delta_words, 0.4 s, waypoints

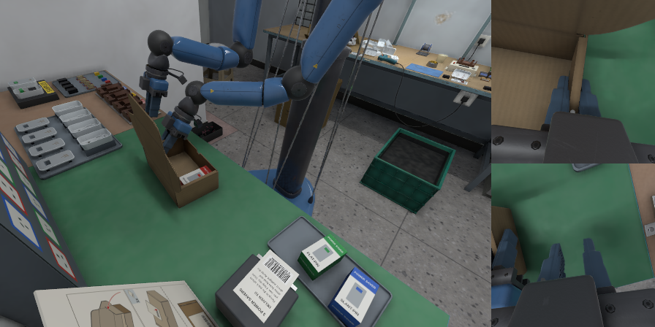R -309 421 713, -27 94 -21, -62 0 79, 26. L -254 497 599, -52 74 -42, -62 1 78, 13. Base. Camera 542, 4 67 74, 100 -6 0

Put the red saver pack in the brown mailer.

R right 0 L right 0 tipaway 0 open 16 B500500500
